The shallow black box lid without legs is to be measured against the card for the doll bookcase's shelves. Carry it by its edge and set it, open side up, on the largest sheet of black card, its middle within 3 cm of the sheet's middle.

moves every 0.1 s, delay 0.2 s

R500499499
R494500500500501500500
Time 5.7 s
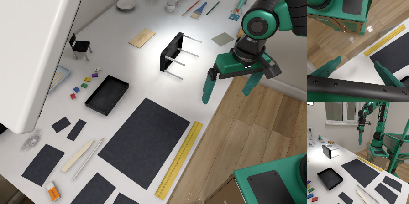C556 R557638348500600500402500478128e627510293

R486501503500504500500
R474502506500507500500
R463503509500508500496
R455504511500509500500
R452505512500509500482
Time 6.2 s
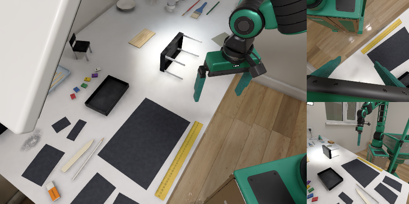C556 R549639351500600500401500485128e622511297

R450505512501509501500
R450505513501509501485
R450505512500509501500
R450505512500509501486
R451505513501510501500
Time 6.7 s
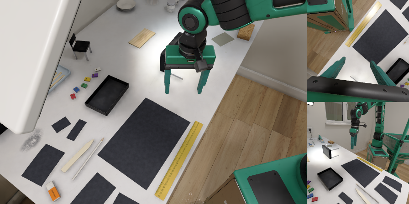C556 R522642358501600500400501503095e601517310

R450507513501510500485
R450508513501509501500
R451509512500509501485
R453512512500509501500
R452516513501509501489
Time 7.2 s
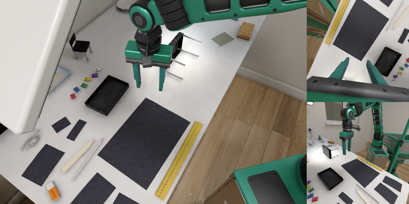C556 R495646366501600500402501520053e580529320

R455519512501509501500
R458524510501509501500
R466528509501510501500
R476529506500510501500
R487524503500508501500
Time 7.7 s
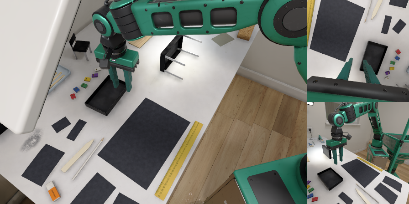C556 R470657372500600500407501538040e559548328

R494519501501505501500
R498510499501503500500
R500504499
hold
hold
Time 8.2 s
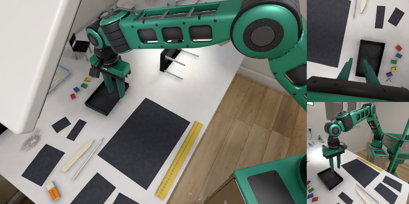C556 R465667374501600500412501548040e552558331

hold
hold
hold
R501498498
hold
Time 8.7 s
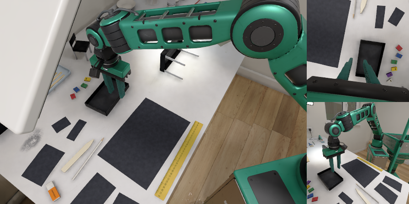C556 R465667374500600500412500548040e552558331

hold
hold
R500507498
R500515498
R500520499
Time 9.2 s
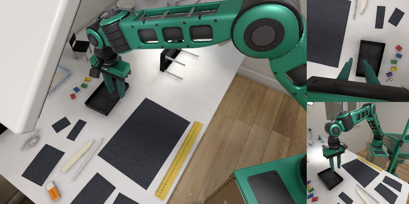C556 R465667374500600500412500548040e552558331

R500518500
R500515499
R500509499
R500504498
hold
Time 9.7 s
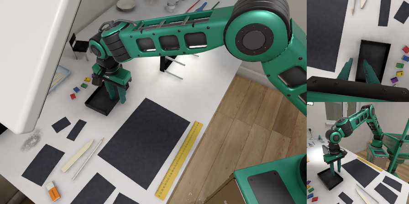C556 R465677374501600500412501548040e550562333

hold
R501499499500500501460
hold
hold
R500499499
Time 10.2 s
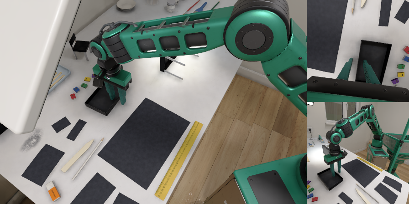C556 R465677374500600500412500548040e550562333

hold
hold
hold
hold
R500493499
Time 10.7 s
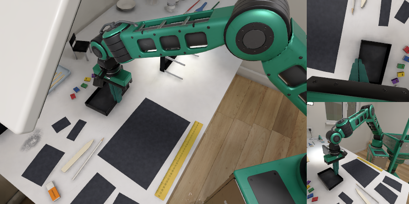C556 R465677374500600500412500548001e550562334

R500486499
R500479499
R501477499
R501480499
R500485498
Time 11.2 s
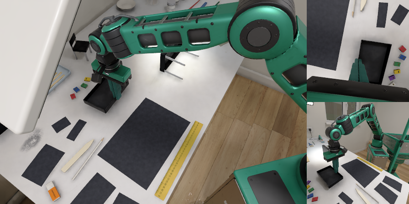C556 R465671374500600500412500548001e551560333

R500492499
hold
hold
hold
R506499492
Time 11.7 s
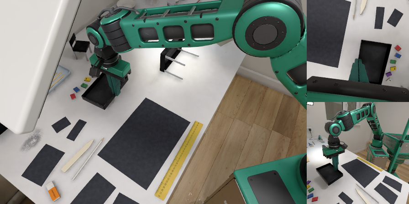C556 R465666374500600500412500548001e552557332

R513499484
R521498474
R527499467e514481494
R531498462
R533499459
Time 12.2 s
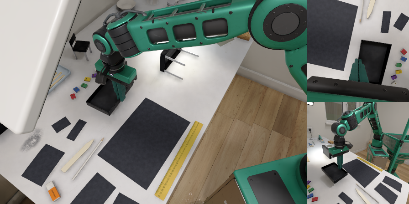C556 R471666366500600500412500548001e557551330

R534499459
R533499460
R533499461
R531499462
R529501465
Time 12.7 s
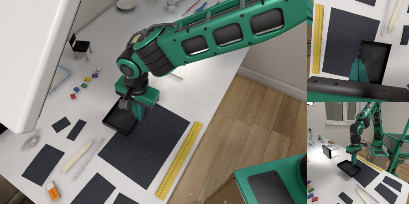C556 R489666345499600500412499548001e570536321

R525505470
R520510476
R515515480
R510517487
R506516492
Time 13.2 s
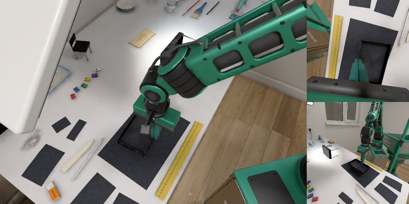C556 R503670329499600500412499548001e578529316

R503513496
R501509498
R500504499
hold
hold
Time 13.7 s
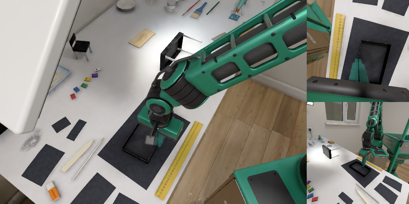C556 R505677326500600500412500548001e575530317

hold
hold
R499500499
hold
R500499499
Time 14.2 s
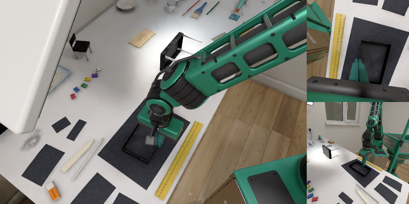C556 R505677326500600500412500548001e575531317

hold
hold
R500500499500500500539
hold
hold
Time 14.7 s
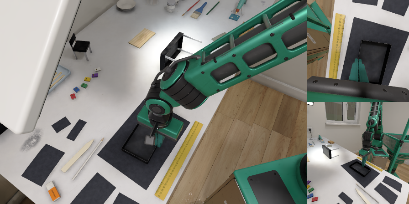C556 R505677326500600500412500548001e575531317

hold
hold
hold
R500498499
R500491499
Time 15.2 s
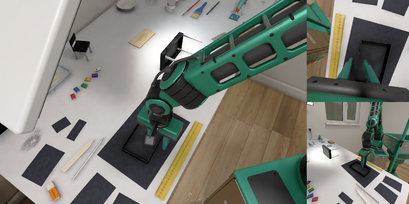C556 R505677326500600500412500548040e575531317

R500483499
R500473499
R501465499
R501459499
R500460500
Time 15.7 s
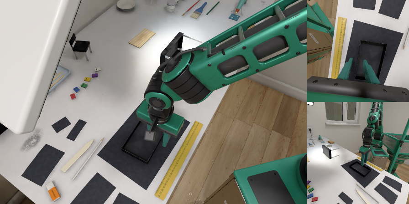C556 R505668326499600500412500548040e579528315

R500468499
R500479499500500499500
R500490499
hold
hold
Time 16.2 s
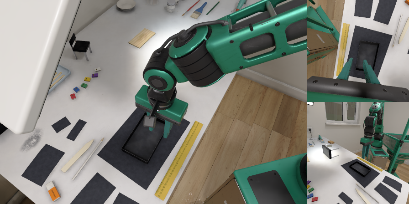C556 R504652326500600500412500548040e588522311

hold
hold
hold
hold
hold
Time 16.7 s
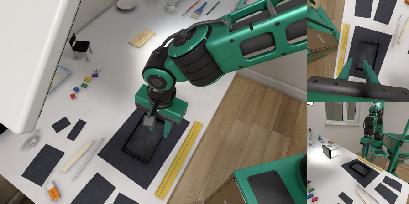C556 R505652326500600500412500548040e588522311

hold
hold
hold
hold
hold
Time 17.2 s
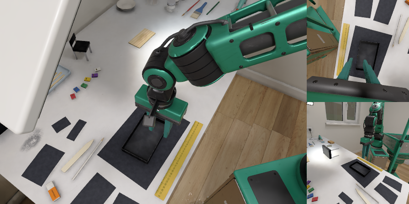C556 R505652326500600500412500548040e588522311

hold
hold
hold
hold
hold
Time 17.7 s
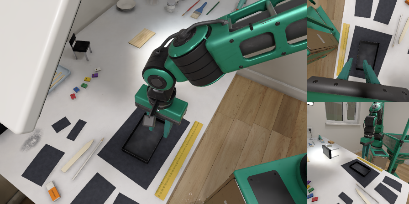C556 R505652326500600500412500548040e588522311

done
